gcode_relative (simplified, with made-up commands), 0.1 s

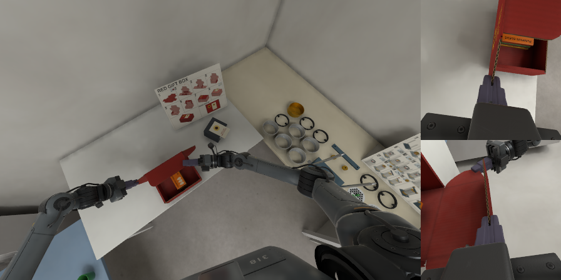R 414 47 232, 22 97 1, -2 0 100, 2. L 402 310 195, 19 -51 -84, -96 -27 -5, 2. Base. Camera 213 -17 987, 35 -11 -93, -30 -95 0

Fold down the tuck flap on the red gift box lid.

T1 G91 G1 X0.4 Y0.7 Z4.2 A-1.1 B4.1 C0.2 S0.0
T2 G91 G1 X0.0 Y0.0 Z0.0 A0.0 B0.0 C0.0 S0.0
